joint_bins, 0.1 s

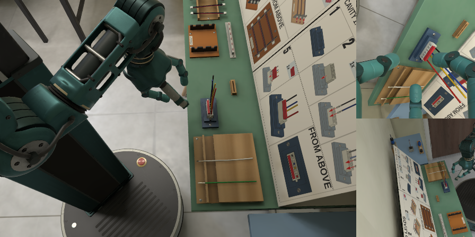R joints -93 -4 110 10 -113 51, 96 304 886, 33 34 -88, 62 63 47, 51, tips 0 -33 152, 29 17 153, -29 17 152. Torso joints 797. Base. Camera 362 77 1409, -36 30 -88, 71 70 -5

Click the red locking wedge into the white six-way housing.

done
